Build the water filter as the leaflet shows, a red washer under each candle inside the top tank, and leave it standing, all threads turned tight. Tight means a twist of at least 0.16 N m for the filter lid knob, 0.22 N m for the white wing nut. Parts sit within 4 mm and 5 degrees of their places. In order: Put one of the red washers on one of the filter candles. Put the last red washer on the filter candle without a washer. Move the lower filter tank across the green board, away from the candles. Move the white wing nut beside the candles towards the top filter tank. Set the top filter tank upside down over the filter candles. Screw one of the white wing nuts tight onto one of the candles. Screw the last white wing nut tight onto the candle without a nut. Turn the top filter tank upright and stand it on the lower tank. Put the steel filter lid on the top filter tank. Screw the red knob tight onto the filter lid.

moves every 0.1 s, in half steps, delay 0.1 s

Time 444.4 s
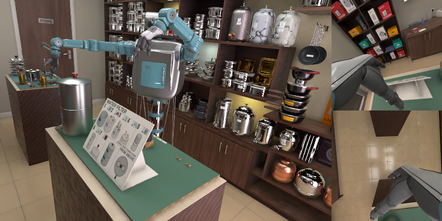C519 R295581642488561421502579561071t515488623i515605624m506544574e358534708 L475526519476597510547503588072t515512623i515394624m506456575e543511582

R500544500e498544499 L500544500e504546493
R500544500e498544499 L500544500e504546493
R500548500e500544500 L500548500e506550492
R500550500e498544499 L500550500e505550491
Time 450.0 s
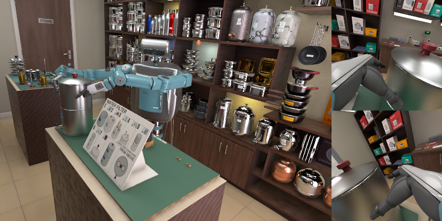C519 R354592575576544452447500415071t515488623i515605624m506544574e355591684 L393592551435563542553500585072t515512623i515394624m506456575e503574582

R516504491 L484502509
R515502490 L484500509
R514500491t501500500 L487500507
R514500491 L489500508
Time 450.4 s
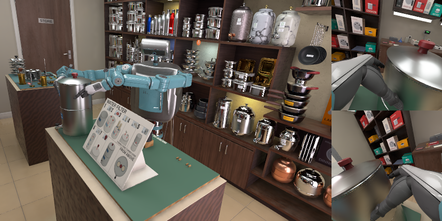C519 R357593573576544452447500415074t513486622i515606624m506544574e355592683 L390593552435563541553500585074t513514622i515394623m506456575e500574584

R513498493t503503501 L491498509t503497501
R510496494t505505502 L493494510t504495502i501502501
R510492494500498500500i502498501 L494492508500498500500i502503501
R506490492500496500500t507507503 L495490509499494502500t506494503
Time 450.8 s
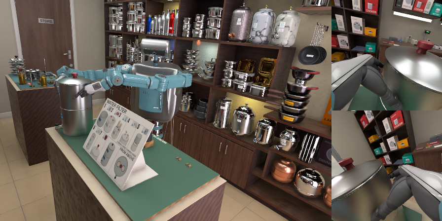C519 R358593572576545453447500415077t511483621i514607623m506544574e355592683 L389592553435564541553499585076t511516621i514392623m506456575e499573585

R505490491498492499500t507508503i502497501 L498490512501492503500t508493503i503504502
R503492490498488499500t508509504i503496502 L500492513502490501500t510492503i503505502
R503494490498488499500t508510503i503495502 L500494516502488501500
R504494488498488499500t508510504 L499494515501486503500t511492503i503508503
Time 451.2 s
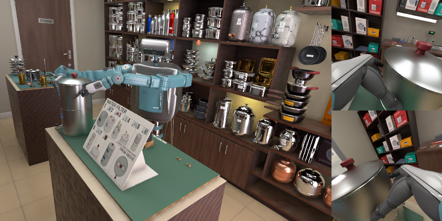C519 R357592571579545458453500412077t512484621i514608622m506544574e356593679 L390592553432564537547499588077t511515622i514391622m506456575e501572583

R505496491498488499500t509511504i503493503 L499496515501488503500t511491503
R506498492 L498498512t512490504i503509504
R507500495t509511504i503491504 L494500511i502510504
R510502498t509511504 L493502510t512489504
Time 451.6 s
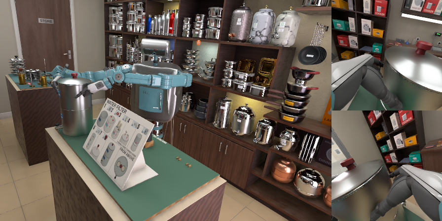C519 R357592570581544462458500409076t514485622i515609622m506544574e357594673 L390592554430563532542500591076t513515622i516391622m506456575e504569581

R510506498t509512504i502490504 L494506508502502501500t512489504i502511504
R507506499t509513504 L496506507t512488504i502511504
R503504499i501488504 L497504505t511487504i501512504
R500502500i500488504 L500502504i500512504
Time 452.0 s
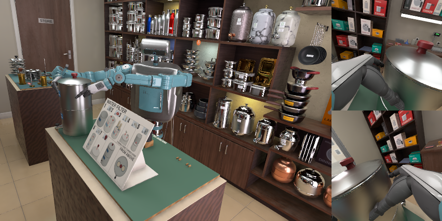C519 R356593571581544462458499409075t517486622i517609623m506544574e357594673 L391593554430563533543500590076t516515622i517392623m506456575e505570581

R498500504t505513504i500488504 L504502505t508487504i499513504
R493500505 L509500500t506487504
R486500509t502512503i500490503 L514498496
R479500509 L521498491t502489502
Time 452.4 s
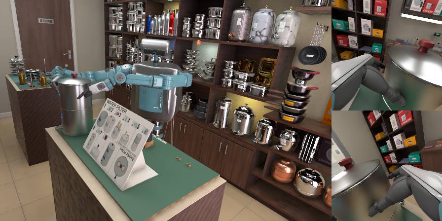C519 R354593572581544462458499409066t520492625i516602625m506544574e357594674 L393593553430563533542500591068t521510624i515399625m506456575e507570580

R474500511t499505501 L526500489500500500500t500492502i500504501
R482498508500502500500t496495499i499503499 L518500492t498497501i500496499
Rt495490498i499508498 Lt494507498i499491497
Rt496491497i499508497 Lt494510497
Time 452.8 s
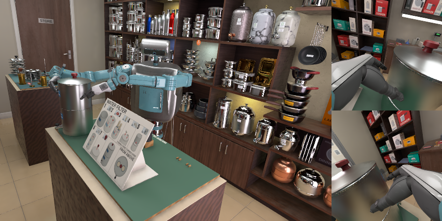C519 R351593573581544462457499409061t519495625i516599626m506544574e357593673 L397593552430563533542500591058t521502626i516401626m506456575e511570578

Li499495498
Rt499497499 L501500498
hold
hold
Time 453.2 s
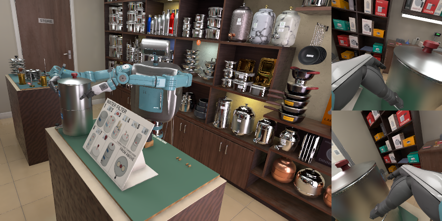C519 R351593573581544461457499410070t516488623i515601625m506544574e357593674 L397593552430563533542500591069t516512623i515399625m506456575e511570578

Lt500501500
hold
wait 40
R497502501503500499500 L503498499
R485510503510504498500 L512494495
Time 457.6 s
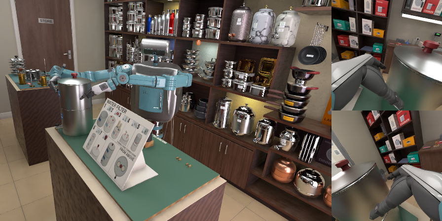C519 R351593573581544461457499410070t516488623i515601625m506544574e357593674 L397593552430563533542500591070t515512623i515399625m506456575e511570578

R470518505517512498500 L522488489
R452528509533524493500 L525486486
R439536513548532487500 L525486486
R431542515554538483500 L524486488
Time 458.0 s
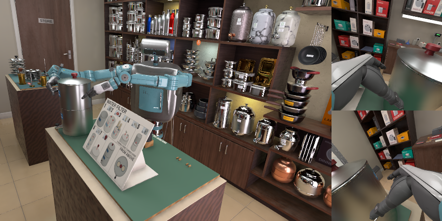C519 R345597575579547461450513414070t516488623i515601625m506544574e356591673 L400591550430563533542500591070t515512623i515399625m506456575e515569576

R432544514552536483500 L525486486
R442536510540528485500 L526486489
R460526506526518489500 L525486486
R480514503512510495500 L516490491
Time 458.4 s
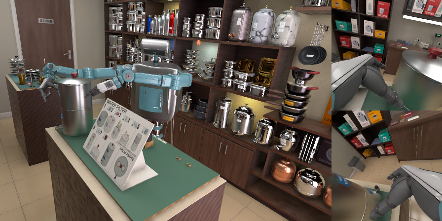C519 R331605577576551459436547440070t516488623i515601625m506544574e357585665 L406588547430563533542500591070t515512623i515399625m506456575e520568575

R493504501
R497500501502500501500
hold
hold
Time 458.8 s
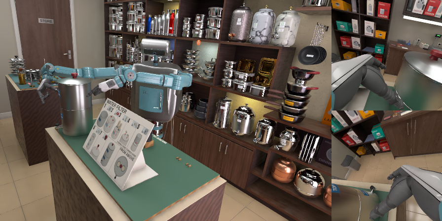C519 R328607578575552459434552445070t516488623i515601625m506544574e358584662 L408586546430563533542500591070t515512623i515399625m506456575e521567574

hold
hold
hold
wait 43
R500498504 L504482502
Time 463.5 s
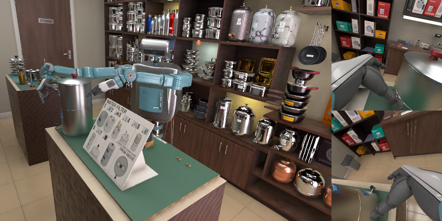C519 R328607578575552459434552445070t516488623i515601625m506544574e358584662 L408586546430563533542500591070t515512623i515399625m506456575e521568574

R499494511 L507464504
R497484523 L517444511
R494476537 L526434516
R492468553 L535432519
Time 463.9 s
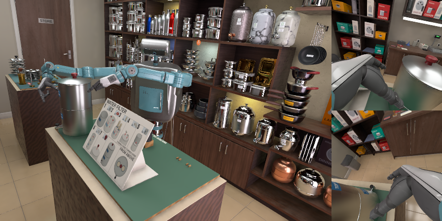C519 R327605581575552459434552445070t516488623i515601625m506544574e357583665 L410578547430563533542500591070t515512623i515399625m506456575e523564574

R492462562 L541438522
R490458565 L544442523
R489458564 L544448523
R491464554 L537458520
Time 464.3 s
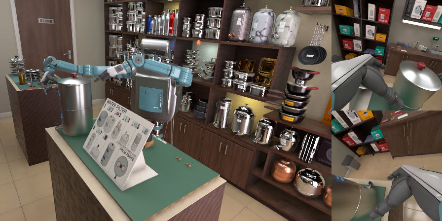C519 R325597594575552459434552445070t516488623i515601625m506544574e355582675 L419565552430563533542500591070t515512623i515399625m506456575e531557574

R495474540 L526466514
R496488520 L513480509
hold
hold
